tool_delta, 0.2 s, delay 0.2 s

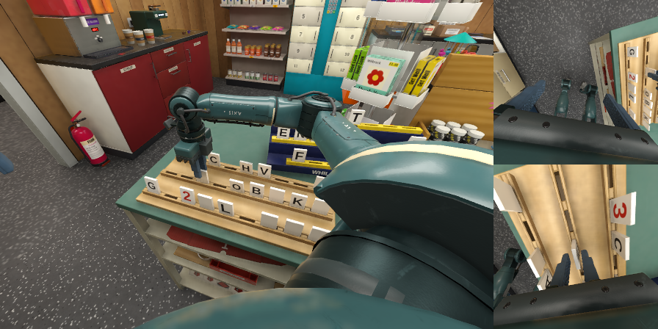R -138 397 423, 1 100 0, 33 0 95, 22. L -363 165 149, 0 100 0, 73 0 68, 110. Base. Head -43 41. Camera 472, 0 66 75, 100 0 0

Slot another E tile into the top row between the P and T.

R500500511501500499478 L500500500 B500500500
